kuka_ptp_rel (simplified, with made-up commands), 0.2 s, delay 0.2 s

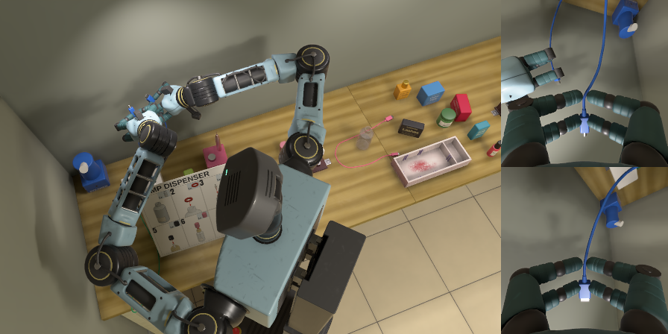R joints 103 78 -102 125 53 -50 -37, 559 -266 380, 79 14 -59, -17 99 0, 3, tips 19 -10 109, 19 10 109, -19 13 111, -19 -13 111. L joints 84 -1 -66 93 -142 86 145, 524 -158 475, 71 -38 -59, 47 88 0, 4, tips 19 10 109, 19 -10 109, -19 -11 109, -19 11 109. Torso joints 813. Base. Camera -85 283 1472, 23 -40 -89, -89 -45 -3

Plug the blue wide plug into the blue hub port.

R: PTP_REL {A1 0.04, A2 0.20, A3 0.03, A4 0.22, A5 -0.01, A6 -0.04, A7 0.00}
L: PTP_REL {A1 0.04, A2 -0.03, A3 -0.01, A4 0.15, A5 -0.03, A6 0.14, A7 0.11}
L: GRIP(3.4)
SET_base({forward 4.7, left 3.9, turn_left 1.47})
